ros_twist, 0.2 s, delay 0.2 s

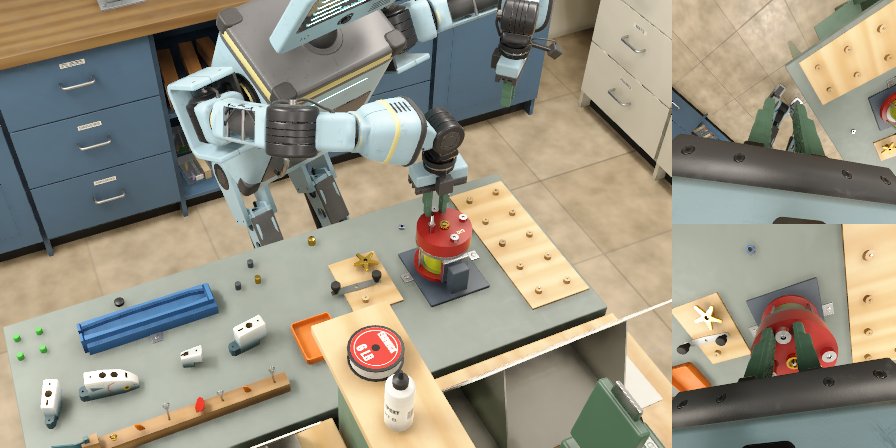R 464 20 135, 0 0 -100, 35 94 0, 23. L 368 327 220, 0 0 -100, 47 -88 0, 23. Base. Camera 1381 -948 1424, -56 43 -71, 62 78 -2

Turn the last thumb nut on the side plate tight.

right_twist: {linear: {x: 0.000, y: 0.000, z: 0.000}, angular: {x: 0.01, y: -0.04, z: 2.23}}
right_gripper: {position: 0.023}
left_twist: {linear: {x: 0.000, y: 0.000, z: 0.000}, angular: {x: 0.00, y: 0.00, z: 0.00}}
left_gripper: {position: 0.023}
cmd_vel: {linear: {x: 0.000, y: 0.000}, angular: {z: 0.00}}
